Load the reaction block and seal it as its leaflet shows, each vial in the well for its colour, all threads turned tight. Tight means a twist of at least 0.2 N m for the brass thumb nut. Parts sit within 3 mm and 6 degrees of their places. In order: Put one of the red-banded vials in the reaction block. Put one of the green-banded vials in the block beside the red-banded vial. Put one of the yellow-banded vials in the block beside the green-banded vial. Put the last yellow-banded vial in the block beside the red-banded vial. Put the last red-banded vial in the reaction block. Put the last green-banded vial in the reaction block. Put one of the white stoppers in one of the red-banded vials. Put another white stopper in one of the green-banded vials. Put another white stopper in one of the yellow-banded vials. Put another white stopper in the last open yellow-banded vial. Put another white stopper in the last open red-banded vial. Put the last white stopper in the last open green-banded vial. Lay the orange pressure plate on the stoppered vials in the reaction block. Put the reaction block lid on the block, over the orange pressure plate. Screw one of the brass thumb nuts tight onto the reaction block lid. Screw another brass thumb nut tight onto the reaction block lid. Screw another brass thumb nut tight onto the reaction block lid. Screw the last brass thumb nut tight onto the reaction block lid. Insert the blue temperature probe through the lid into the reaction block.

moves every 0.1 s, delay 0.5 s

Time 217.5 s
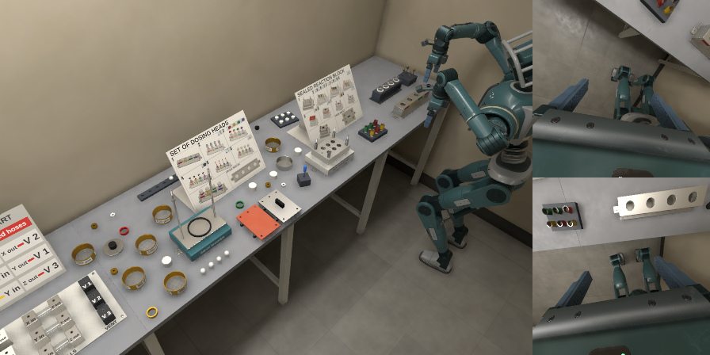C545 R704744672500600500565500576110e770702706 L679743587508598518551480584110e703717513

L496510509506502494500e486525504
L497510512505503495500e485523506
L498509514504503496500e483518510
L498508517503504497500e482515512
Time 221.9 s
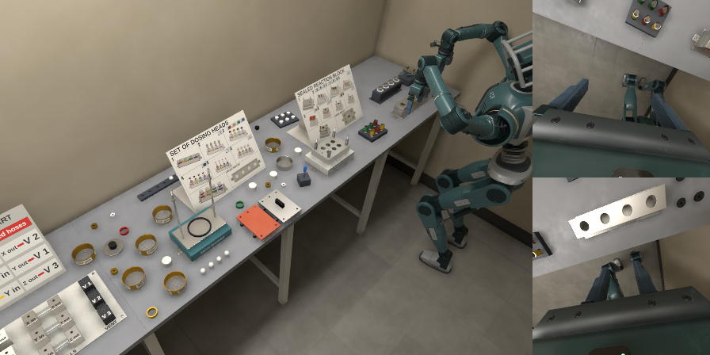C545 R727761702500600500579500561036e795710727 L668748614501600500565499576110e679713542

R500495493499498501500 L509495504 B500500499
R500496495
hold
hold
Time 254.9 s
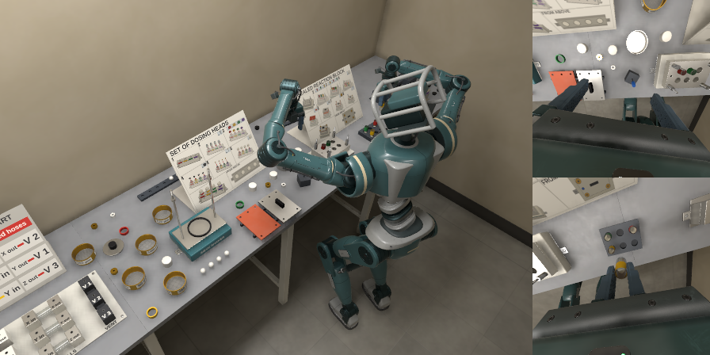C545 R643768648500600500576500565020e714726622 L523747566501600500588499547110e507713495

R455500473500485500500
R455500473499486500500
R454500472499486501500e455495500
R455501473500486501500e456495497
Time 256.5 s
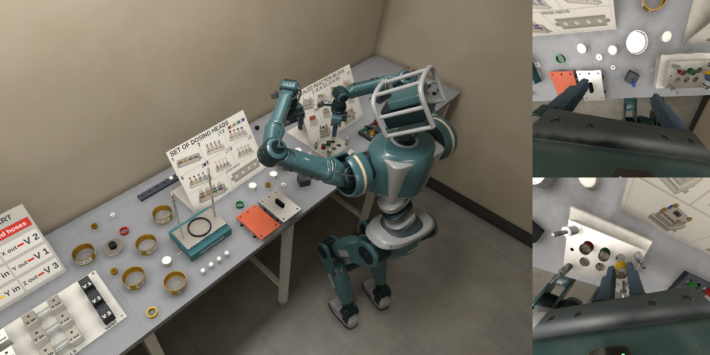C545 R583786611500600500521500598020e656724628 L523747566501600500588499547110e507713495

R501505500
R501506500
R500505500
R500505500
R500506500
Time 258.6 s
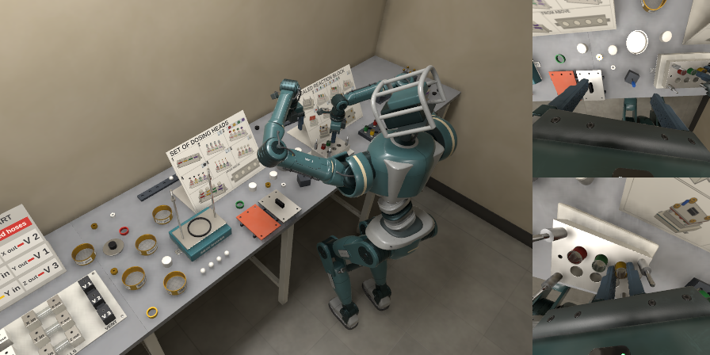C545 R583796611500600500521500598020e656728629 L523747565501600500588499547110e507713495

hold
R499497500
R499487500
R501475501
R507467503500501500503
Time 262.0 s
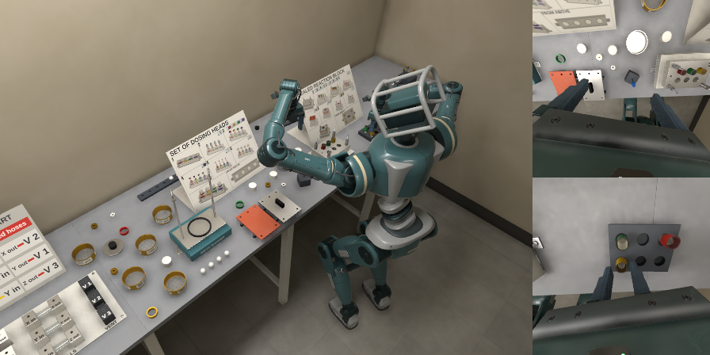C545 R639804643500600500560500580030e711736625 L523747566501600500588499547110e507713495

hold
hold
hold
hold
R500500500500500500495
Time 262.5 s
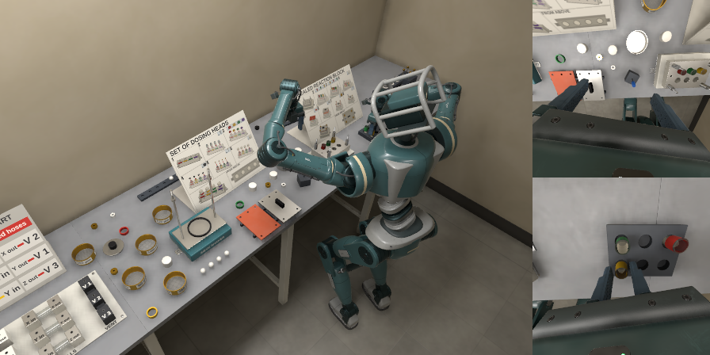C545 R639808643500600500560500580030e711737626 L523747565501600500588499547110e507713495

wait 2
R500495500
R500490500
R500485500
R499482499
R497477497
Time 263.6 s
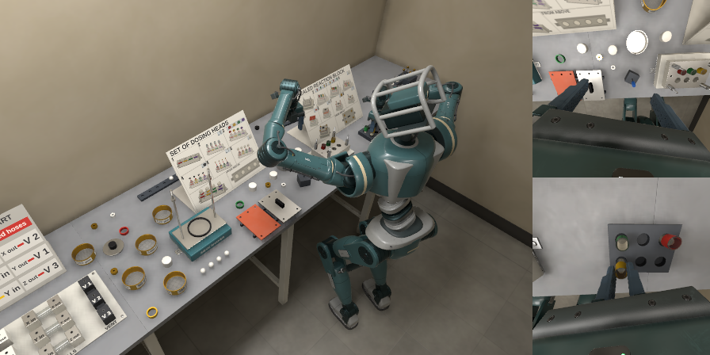C545 R639803643500600500560500580020e712736625 L523747566501600500588499547110e507713495

R476458481500499500500e480477502
R473462479500497500500e476478502
R470468476499494500500e472480502
R466479473499488500500e468484503
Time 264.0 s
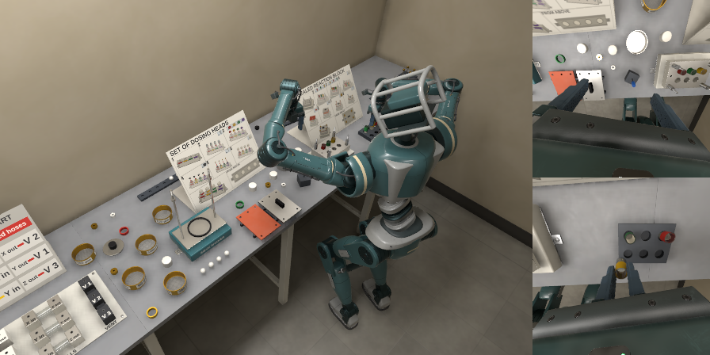C545 R635790640500600500560500580020e710732625 L523747566501600500588499547110e507713495

R465490472500484500500e465488503
R465497471500482501500
R465499472500482501500
R466500473500482500500
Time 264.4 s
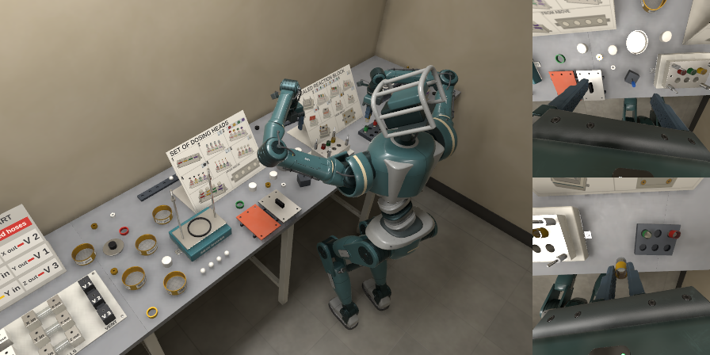C545 R624772631500600501557499582020e701722626 L523747566501600500588499547110e507713495

R466500473500482500500
R467501473500482500500e463496496
R466503473500482501500e462496494
R465511473500485501500
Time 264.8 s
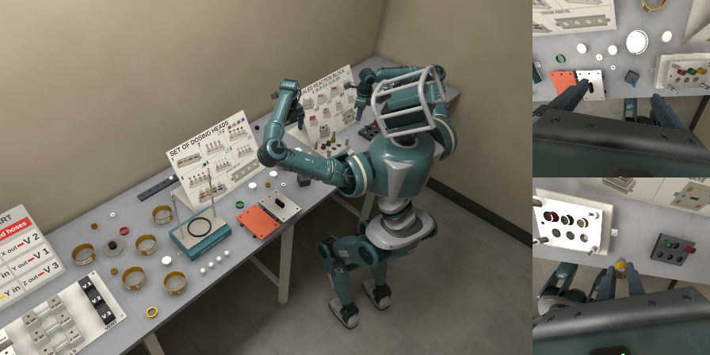C545 R609768618500600500536500593020e686717628 L523747565501600500588499547110e507713495

R466521473500488500500
R471530476500493500500
R476534481
R483529487
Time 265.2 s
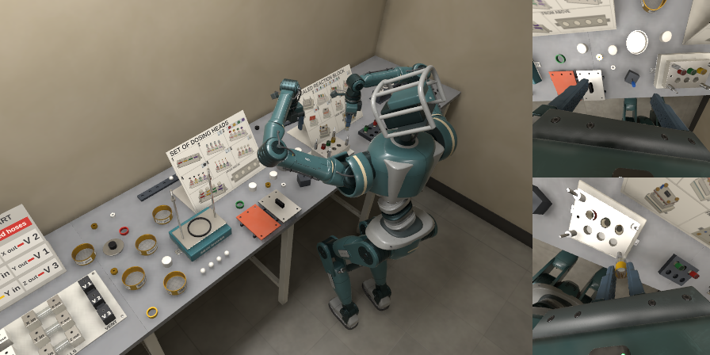C545 R594768606500600500510500600020e668715627 L523747566501600500588499547110e507713495

R489521491e486507496
R495510496
hold
R500500500
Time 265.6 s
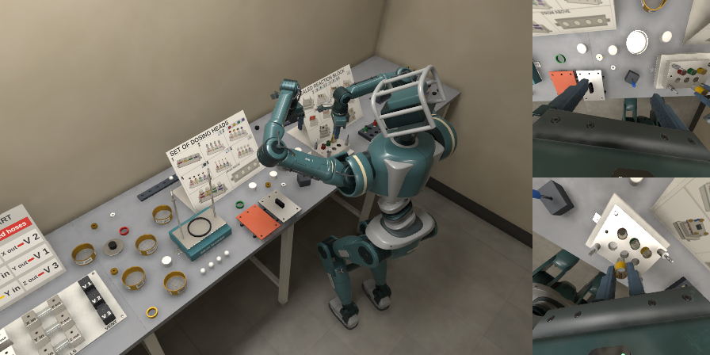C545 R580779595500600500494500600020e651718624 L523747565501600500588499547110e507713495

hold
hold
R501502500
R501505500
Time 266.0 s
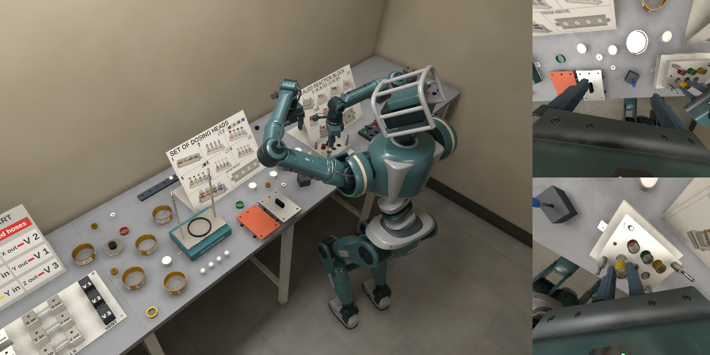C545 R576786592500600500495500600020e645722622 L523747565501600500588499547110e507713495

R500506501
R500506500
R500506500
R500505500
R500505500
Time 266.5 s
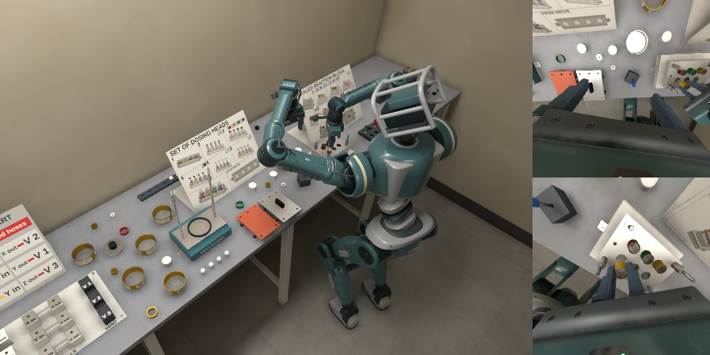C545 R576787592500600500495500600020e645722622 L523747565501600500588499547110e507713495

R500506500
R500506500
R500506500
R500506500
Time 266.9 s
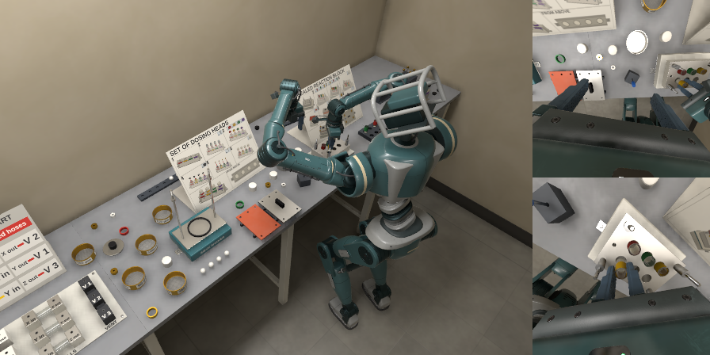C545 R576789592500600500495500600020e644724623 L523747566501600500588499547110e507713495

R500506500
R500505500
R500505500
R500506500
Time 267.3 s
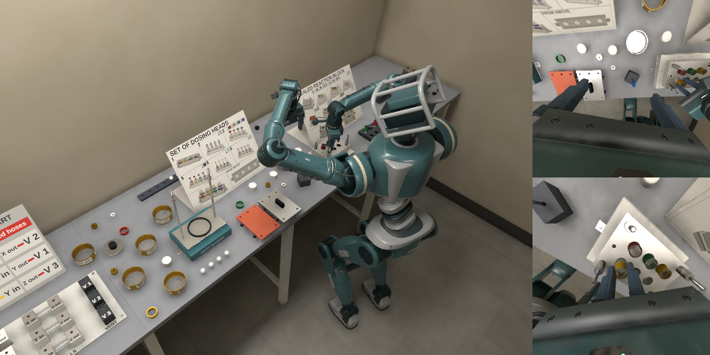C545 R576792592500600500495500600020e644725623 L523747566501600500588499547110e507713495

R500506500
hold
R500500500
hold
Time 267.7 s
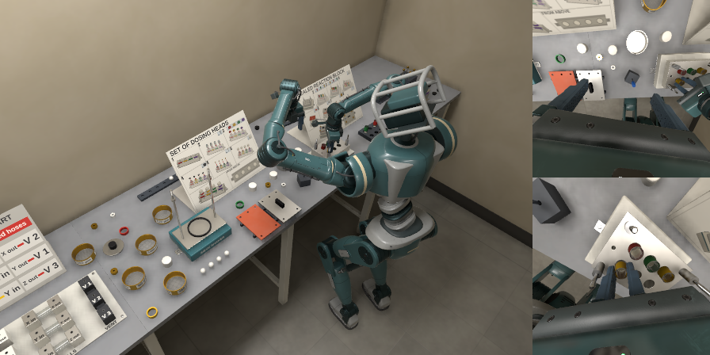C545 R576794592500600500495500600020e644726623 L523747566501600500588499547110e507713495

hold
hold
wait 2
R500500501500500500510
R500500501500500500507
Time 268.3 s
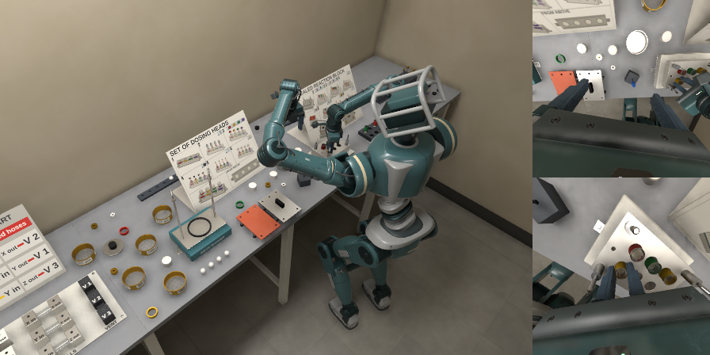C545 R576795592500600500495500600020e643727624 L523747565501600500588499547110e507713495

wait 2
R500497500
R500487500
R502475501
R508466507
R515465515500501499503
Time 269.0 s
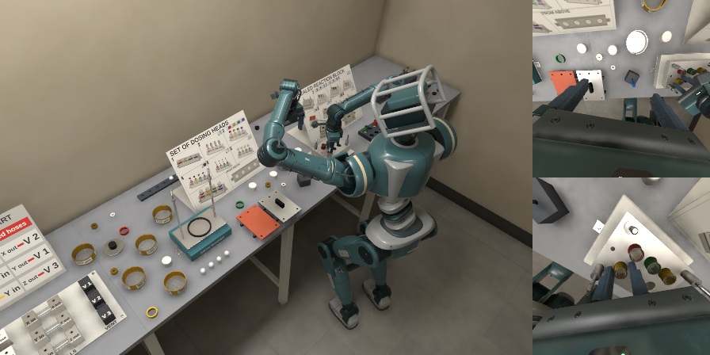C545 R576795592500600500495500600027e644727624 L523747566501600500588499547110e507713495

R525473525500506499500e531486507
R532484531500511500500e539490509
R535492535500515500500
R536497536500517500500
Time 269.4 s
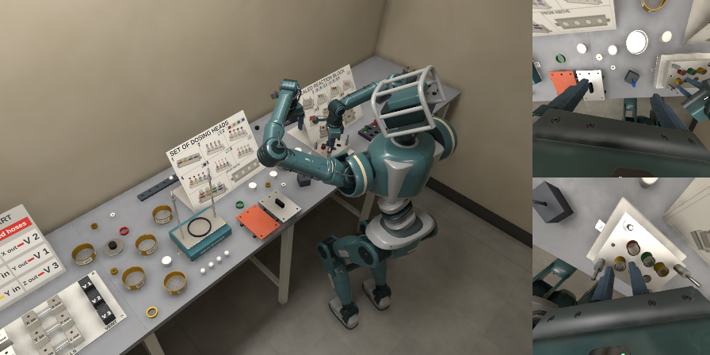C545 R577788593500600500495500600027e645725623 L523747565501600500588499547110e507713495

R537500537500517500500
R537500538500518499500
R537500537500518499500e540503501
R537500537500518500500e540502498
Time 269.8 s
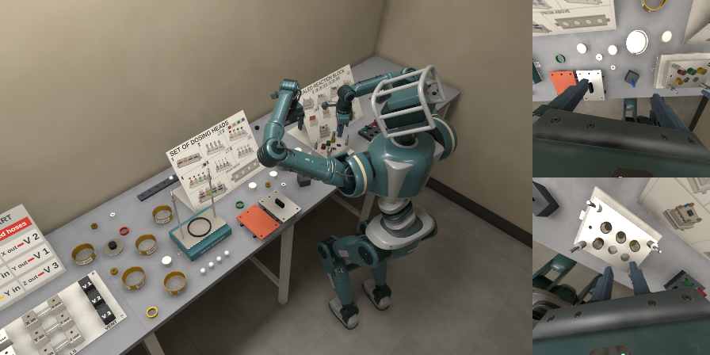C545 R588778604500600501506499600030e658719626 L523747565501600500588499547110e507713495

R536500536500517500500e537504497
R536499537500517499500e534506496
R536500537500517499500e531506495
R537500537501517500500e530505493
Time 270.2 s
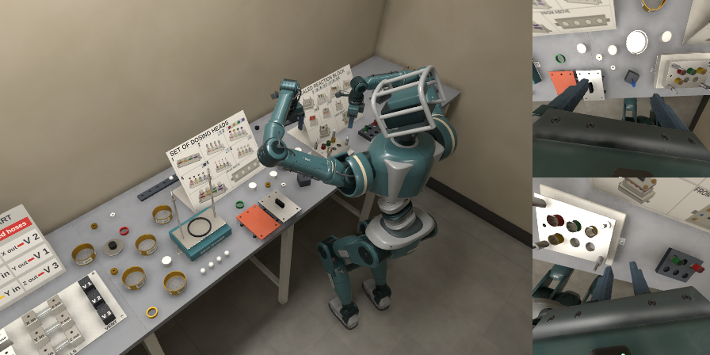C545 R605777621500600500533500595030e677721630 L523747566501600500588499547110e507713495

R537501537501517500500
R536504536500516500500
R534514534500513499500
R530524530500509499500
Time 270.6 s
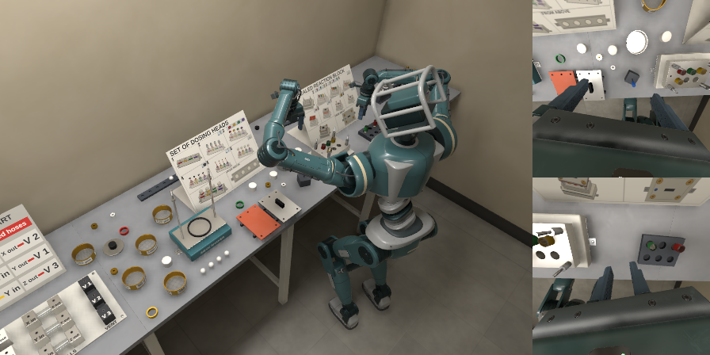C545 R620777637500600500556500583030e693723629 L523747566501600500588499547110e507713495

R525533525500505500500
R520535521
R515528515e505507499
R509519509e503503499
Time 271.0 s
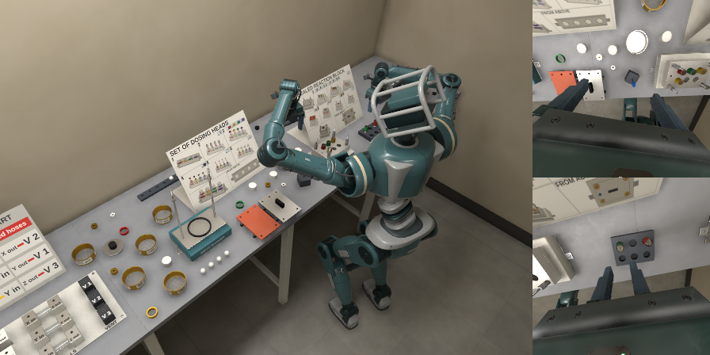C545 R636779653500600500575500566030e706726626 L523747565501600500588499547110e507713495

R504508504501500500500e503503499
hold
hold
hold
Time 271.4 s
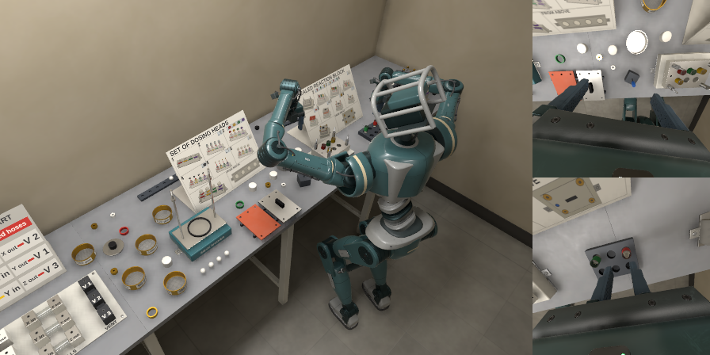C545 R647792663500600499579500562030e711733625 L523747566501600500588499547110e507713495

hold
R500501500
R499510500
R498518501
R499521501
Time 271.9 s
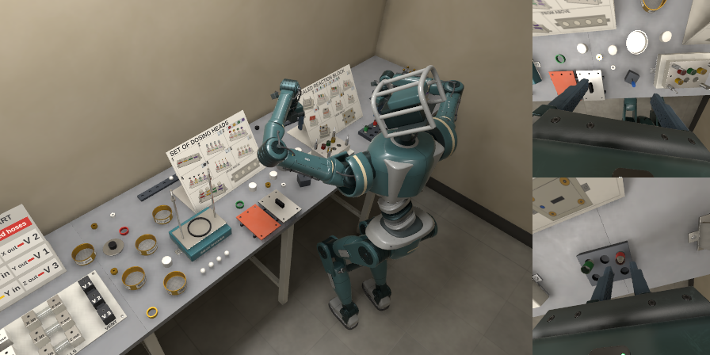C545 R648796665500600500579500562030e712734625 L523747566501600500588499547110e507713495

R500520500
R500518500
R500514500
R500508500
hold
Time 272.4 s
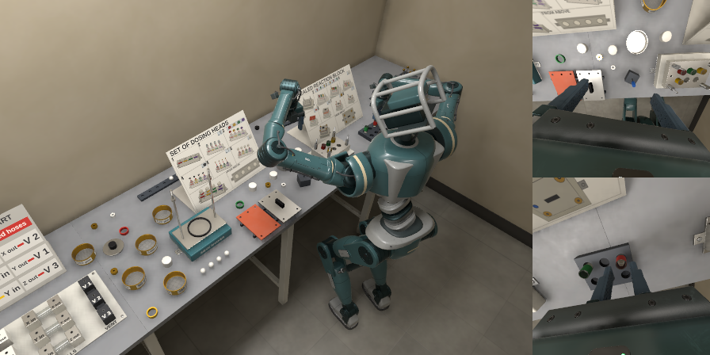C545 R648801665500600500579500562030e711736625 L523747566501600500588499547110e507713495

hold
R500500500500500500486
hold
hold
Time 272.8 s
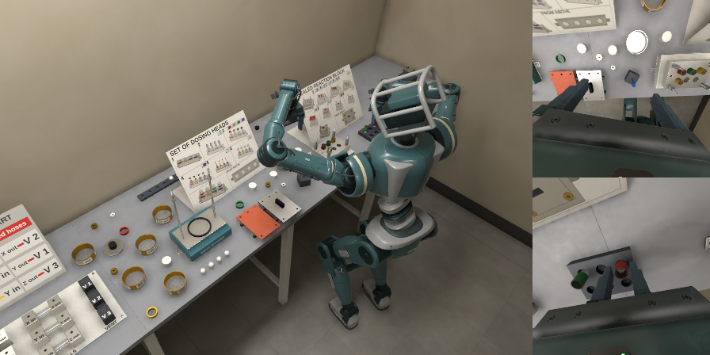C545 R648808665500600500579500562030e711738626 L523747566501600500588499547110e507713495

hold
hold
R500500500500500500494
hold
hold
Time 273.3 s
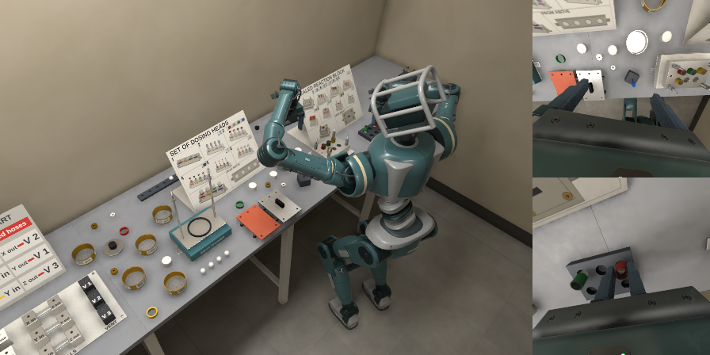C545 R648808665500600500579500562021e711739626 L523747566501600500588499547110e507713495

R500495500
R500490500
R500485500
R500482499
R497477497e501490498
R493471493e498487499
R486464486e494484500
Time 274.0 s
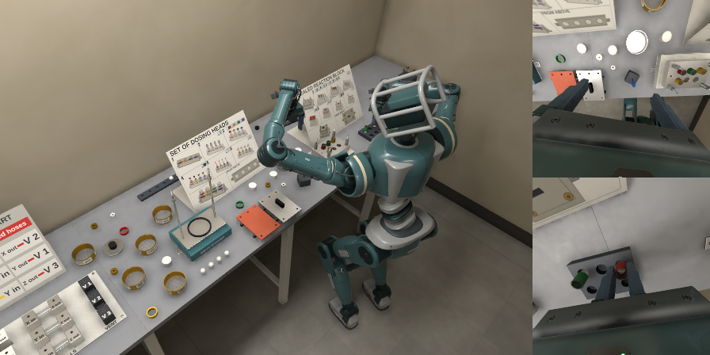C545 R648807665500600500579500562020e711739626 L523747566501600500588499547110e507713495

R481459481
R479456478
R477456476499499500500
R474462474499495500500
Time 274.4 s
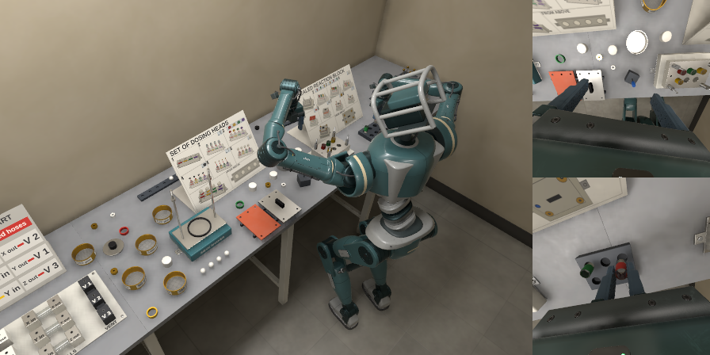C545 R647798664500600500579500562020e711736625 L523747566501600500588499547110e507713495

R470469470500490500500e481482502
R466482466500484500500e478485503
R464492463499479500500e474488504
R462498462499476500500
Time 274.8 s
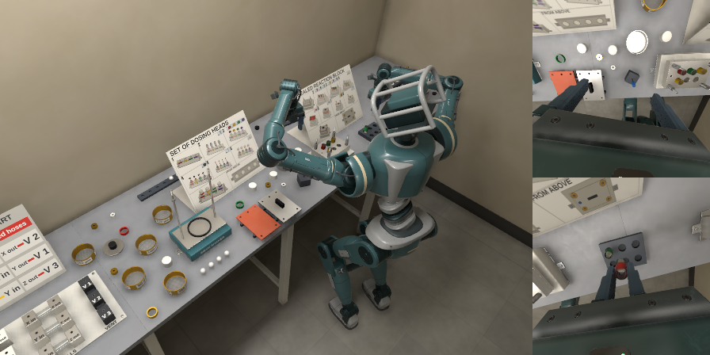C545 R639780656500600501579499562020e708729625 L523747565501600500588499547110e507713495

R461500461500475501500
R462501462500475501500
R462500461500475500500e462492501
R462500461499475500500e460493499
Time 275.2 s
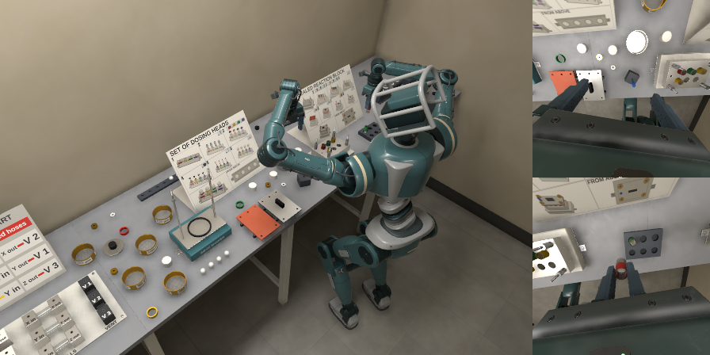C545 R625769642501600500566499575020e700721626 L523747565501600500588499547110e507713495

R462502461499476500500e459496498
R464510464500480501500e460501498
R466519467500484501500e461505497
R471529472500491500500
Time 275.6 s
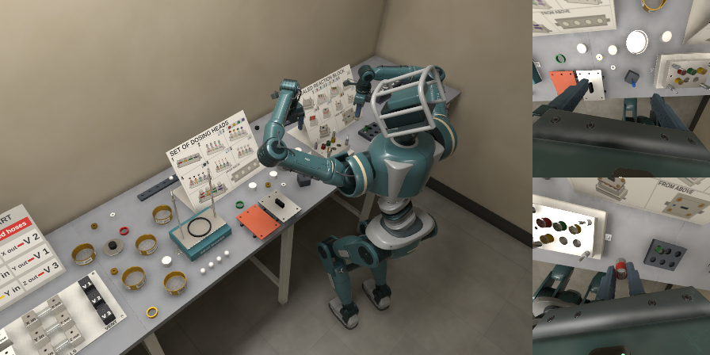C545 R609768625500600500533500594020e686718628 L523747566501600500588499547110e507713495

R477535477500497500500
R484530484
R490521489
R495510495
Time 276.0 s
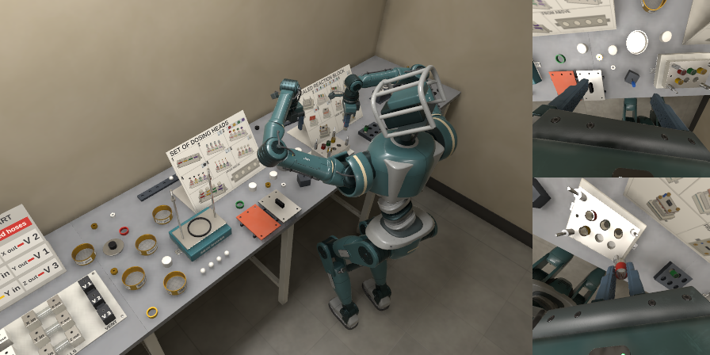C545 R593771608500600500500500600020e668717627 L523747566501600500588499547110e507713495

R499504499
hold
hold
hold
